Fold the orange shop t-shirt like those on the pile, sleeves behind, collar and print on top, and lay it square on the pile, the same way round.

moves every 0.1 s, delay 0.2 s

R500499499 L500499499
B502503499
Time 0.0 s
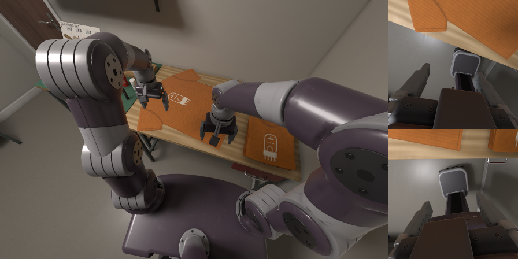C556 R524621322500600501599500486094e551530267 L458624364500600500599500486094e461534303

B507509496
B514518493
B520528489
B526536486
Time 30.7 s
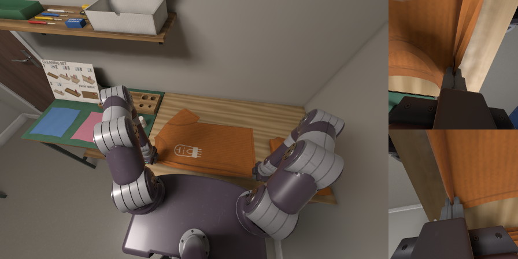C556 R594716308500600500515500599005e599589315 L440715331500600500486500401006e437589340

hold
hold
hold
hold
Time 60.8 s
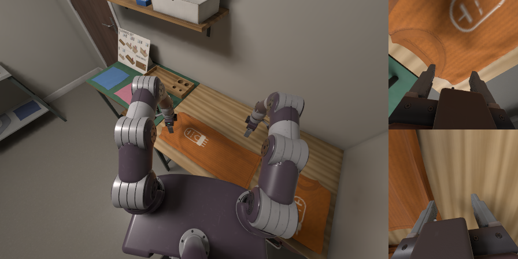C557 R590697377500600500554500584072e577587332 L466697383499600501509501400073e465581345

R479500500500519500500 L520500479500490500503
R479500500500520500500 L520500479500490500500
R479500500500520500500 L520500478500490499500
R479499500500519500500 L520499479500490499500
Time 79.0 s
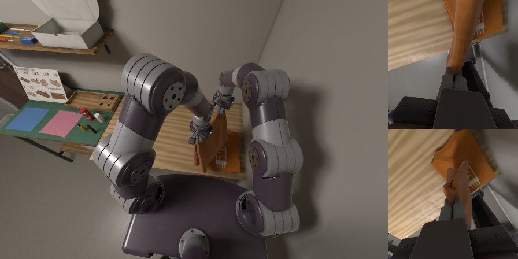C556 R540655380501600500582500442007e547559322 L511655338500600500581500442009e486542305

hold
hold
hold
hold
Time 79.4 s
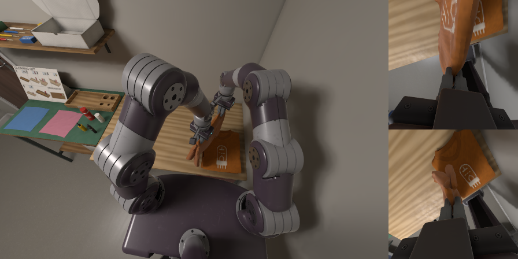C556 R540655379500600500582500442007e546559322 L511655338500600500581500442009e486542304

hold
hold
hold
hold
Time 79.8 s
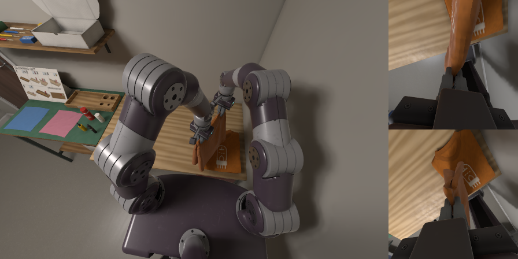C557 R540655380501600500582500442007e547559321 L511655338500600500581500442009e486542304

hold
hold
hold
hold
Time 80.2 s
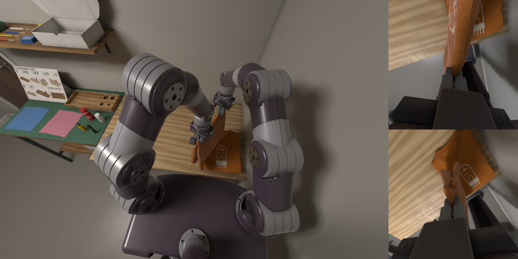C556 R540655380501600500582500442007e547559322 L511655338500600500581500442009e486542304

hold
hold
hold
hold
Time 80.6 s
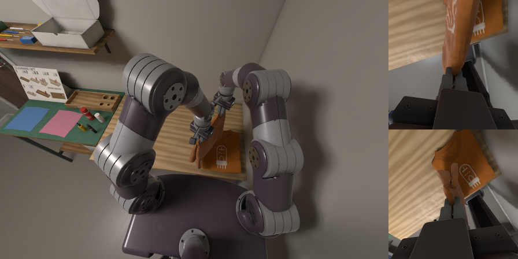C557 R540655380501600500582500442007e547559322 L511655338500600500581500442009e486542304

hold
hold
hold
hold
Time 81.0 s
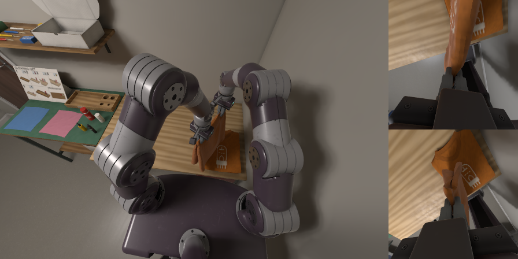C557 R540655380501600500582500442007e547559322 L511655338500600500581500442009e486542304

hold
hold
hold
hold
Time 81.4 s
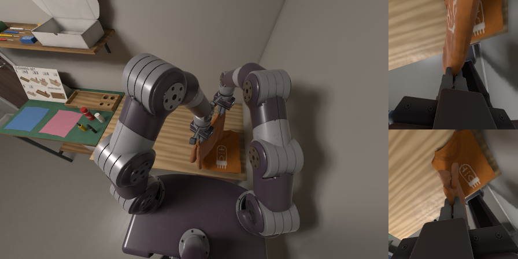C557 R540655380501600500582500442007e547559322 L511655338500600500581500442009e486542304

hold
hold
hold
hold
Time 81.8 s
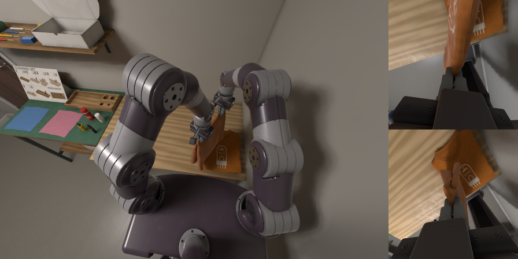C557 R540655380501600500582500442007e547559322 L511655338500600500581500442009e486542304

hold
hold
hold
hold
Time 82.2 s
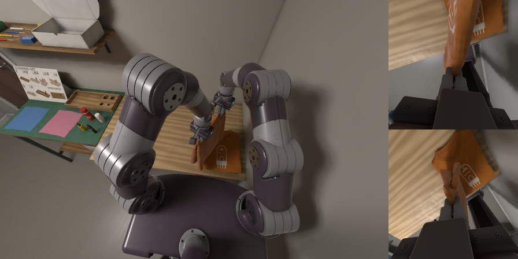C557 R540655380501600500582500442007e547559322 L511655338500600500581500442009e486542304

hold
hold
hold
hold
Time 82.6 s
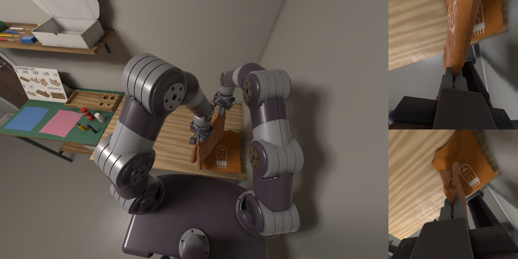C557 R540655380501600500582500442007e547559322 L511655338500600500581500442009e486542304

hold
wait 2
R500499499 L500499499500499500500
R501500500500499501500 L500499500
R503500502501500502500 L500499503501500501500
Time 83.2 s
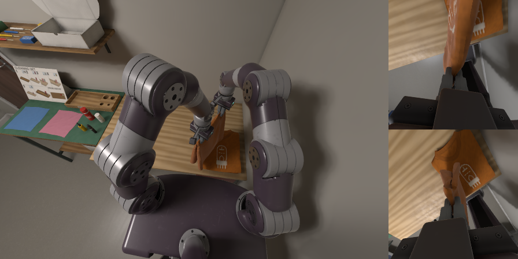C557 R540655380501600500582500442007e547559322 L511655338500600500582500442009e486542304

R504499503501502502500 L500499505501502501500
R506499504501504501500 L501499507502503502500
R507499505502505502500 L501499509502504502500
R508499506502505502500 L501499512502506502500
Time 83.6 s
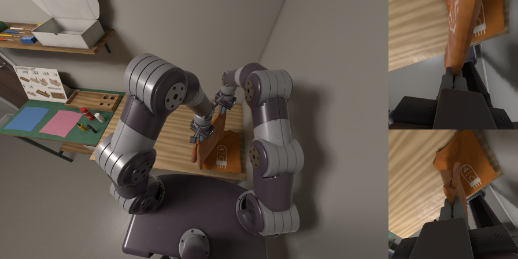C557 R542655381498600501580502441007e548560322 L511655340498600501580502441009e487542305

R510498507502506502500 L502499514502506502500
R511499508503507503500 L502499516503507503500
R512499509504507503500 L502499518504508503500
R513499509504508503500 L503499519504508503500
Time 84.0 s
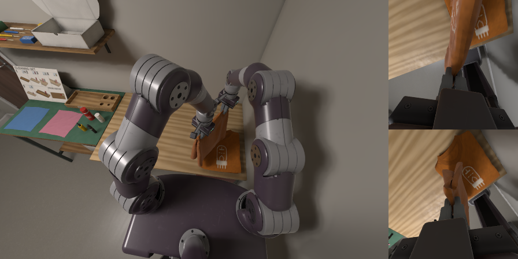C557 R546655385495600504575507434007e552561323 L512655346495600504575507434009e489544308

R514498510504509504500 L503499521504509504500
R514499511504510504500 L504499523504510504500
R515499511504510503500 L504499524505510503500
R515499512505510503500 L505499526506510503500
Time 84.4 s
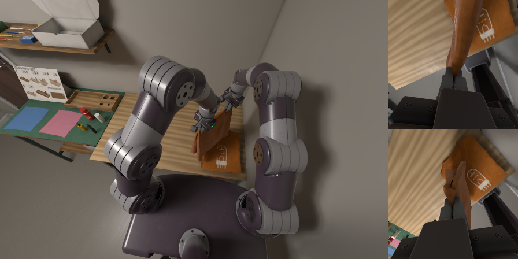C557 R552655389490599511565514426007e556561324 L513655355490599510565514426009e491547311

R516499512505510504500 L505499527506510503500
R516499511505511503500 L505499527506511504500
R516498512506511503500 L506499527506511503500
R515498512506511503500 L507499528506511503500
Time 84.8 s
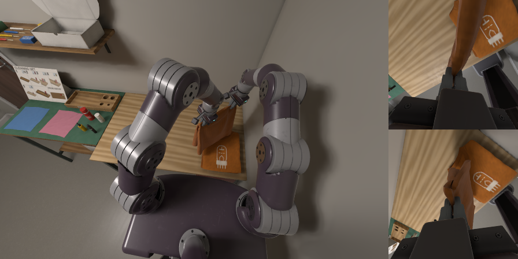C557 R558655395488597519553522418007e560563324 L515655367488597519553522418008e493551315

R515498512506511503500 L507499529506511503500
R515498511506511502500 L507498529506511502500
R515499511506511502500 L508498529507511502500
R514499511506511502500 L509498529507512502500
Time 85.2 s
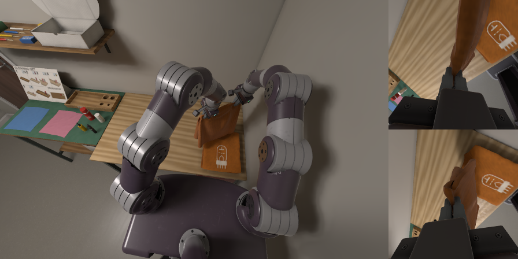C557 R565655400487595529538531413007e564564324 L518655379487595528539531413008e495555319

R514498511506511502500 L509499529507511502500
R514498511506511501500 L509499529506511501500
R514498510506511501500 L509499529506511501500
R513498510506510501500 L509498528507511501500
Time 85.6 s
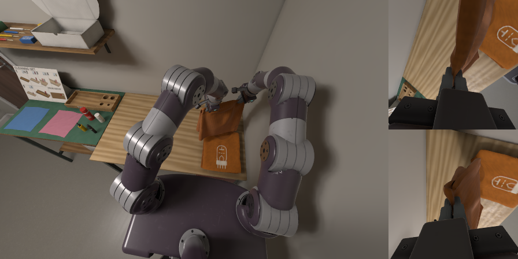C557 R571655405490592538523539411007e566565325 L522655392490592538524539411008e497560324

R512498509506510501500 L510498527507510500500
R511498508506510500500 L510498525506510500500
R511498508506509500500 L510498524506509500500
R510498508506508500500 L509498523506509500500
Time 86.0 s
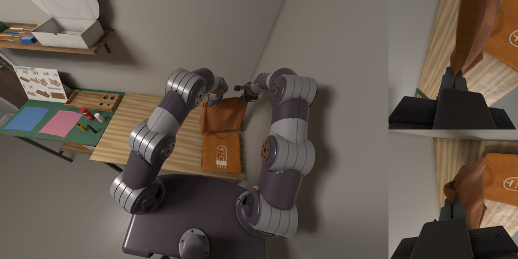C557 R577655410495588546510547412007e568566325 L526654404494588546510547412008e498566328

R509498507505508500500 L508498521505508500500
R507498506504508500500 L508498519505507499500
R506498506504507500500 L507498517505507499500
R505498505504506500500 L506498514504506499500
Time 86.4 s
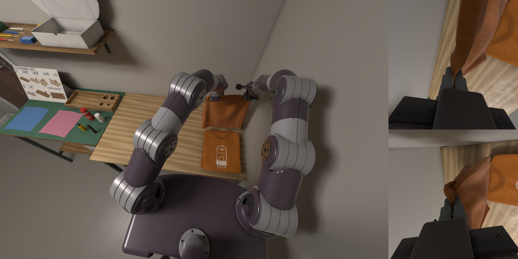C557 R581655413500585553500553415007e569567325 L530654413500585552500552415008e498571331

R505498503503505499500 L505498511503505500500
R504498502502504499500 L504498509503504500500
R502498502502503500500 L503499507502503500500
R501499501502502500500 L502498505502502499500
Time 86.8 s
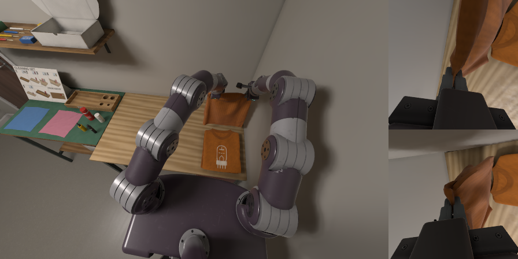C557 R584655415504583556494556418007e569568326 L533654419504583556494556418008e499574333

L501498503
L499499500501501500500
hold
hold
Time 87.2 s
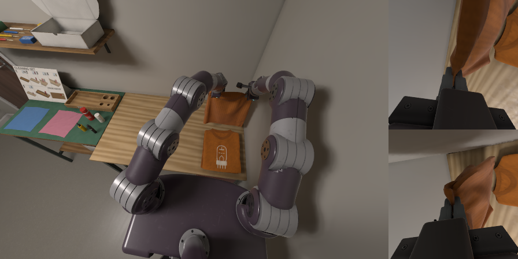C557 R584655416505582557492557419007e569568326 L534654421506582557492558419008e499575334

hold
hold
hold
R499498499
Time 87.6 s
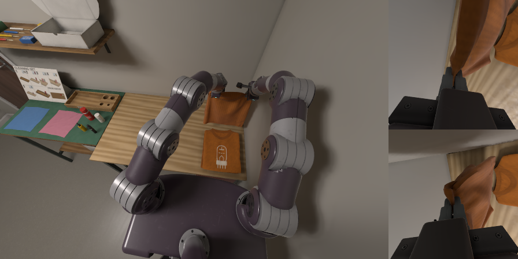C557 R584655416505582557492557419007e569568326 L533654421505582557492558419008e499575334

L498498499
hold
R499498498
L499499498
hold
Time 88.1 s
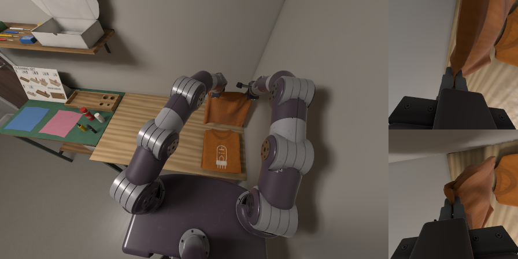C557 R584654416505582557492557419007e569568326 L533654421505582557492558419008e499575334

hold
hold
hold
hold
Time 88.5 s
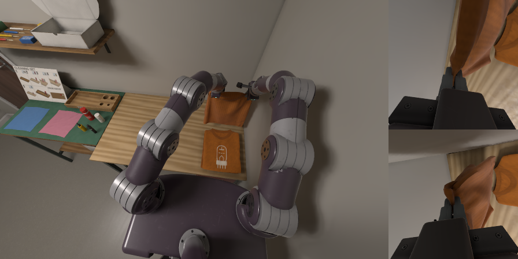C557 R584654416505582557492557419007e569568326 L533654421505582557492558419008e499575334

hold
R499501499 L499501498
R499504499 L499504498
R499509498 L499509499
R499512498 L499512499
R499516499 L498515499
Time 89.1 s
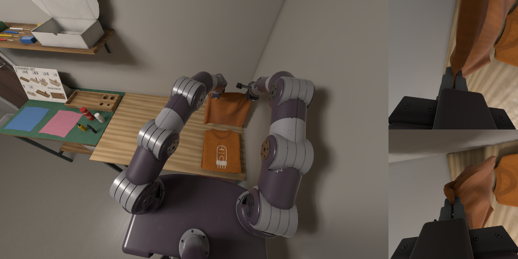C557 R584657416505582557492557419007e569569327 L533656421505582557492558419008e499577334

R499517499 L498517498
R498516498 L498517498
R498515498 L499516498
R499515496 L499515495
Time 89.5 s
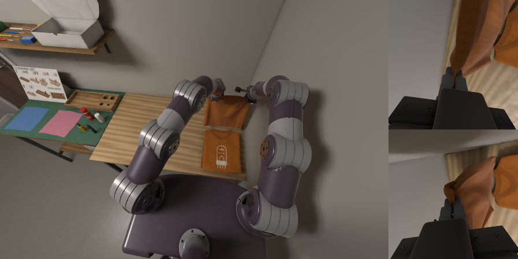C557 R584664416505582557492557418007e569574328 L533663421505582557492558419008e500581335

R498514492 L498514492
R498512487 L498513487
R497511484 L497511483
R498509482 L497509481
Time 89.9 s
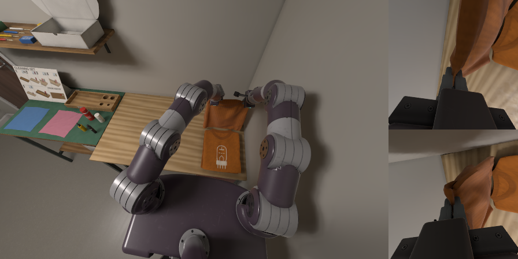C557 R584670414505582557492557418007e569577329 L533670418505582558492558419008e500583335

R497507481 L497507481499500500500
R497506480 L497506481
R497505480 L496505481
R498504480 L496504480
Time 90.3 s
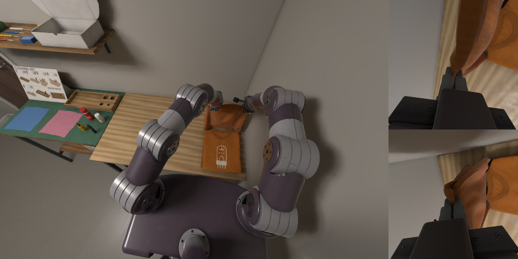C557 R583674407505582557492558419007e569578324 L533674412505582557492557418008e501582333

R497504479 L496504479
R497504479 L496504479
R497505480 L497504480
R497506481 L497505481
